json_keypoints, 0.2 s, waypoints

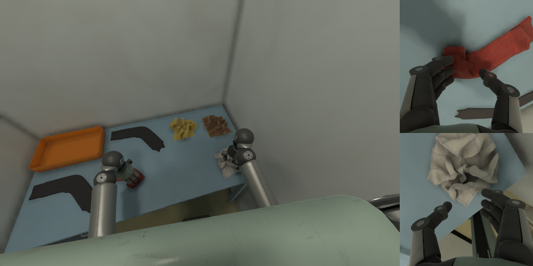R 424 -234 905, 1 1 -100, -57 -82 -1, 57, tips 0 -38 145, 23 37 147, 0 37 147, -23 37 147. L 447 325 852, 8 12 -99, 64 75 14, 49, tips 0 34 145, 23 -32 147, 0 -33 146, -23 -32 146. Base. Head -9 54. Camera 126 -11 1625, 57 -9 -81, -15 -99 0
{"right": {"points": [422.0, -235.2, 1024.8, 445.7, -202.7, 905.4, 401.8, -266.0, 904.3], "thumb": [0.0, -38.0, 144.9], "index": [23.0, 36.5, 146.6], "middle": [0.0, 36.7, 146.7], "ring": [-23.0, 36.6, 146.7]}, "left": {"points": [437.3, 311.1, 970.8, 469.5, 351.2, 857.0, 425.4, 299.2, 847.1], "thumb": [0.0, 34.1, 145.0], "index": [23.0, -32.4, 146.5], "middle": [0.0, -32.6, 146.5], "ring": [-23.0, -32.2, 146.2]}, "base": [0.0, 0.0, 0.000], "head": [-0.152, 0.948]}

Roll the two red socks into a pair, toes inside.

{"right": {"points": [421.6, -235.5, 1024.9, 445.4, -202.8, 905.5, 401.3, -266.3, 904.3], "index": [23.0, 36.8, 146.6], "middle": [0.0, 36.3, 146.7], "ring": [-23.0, 36.2, 146.8]}, "left": {"points": [426.5, 298.8, 980.4, 463.6, 344.6, 870.2, 419.5, 292.5, 855.8], "index": [23.0, -32.3, 146.5], "middle": [0.0, -32.5, 146.5], "ring": [-23.0, -32.1, 146.2]}, "base": [0.0, -0.1, 0.000]}
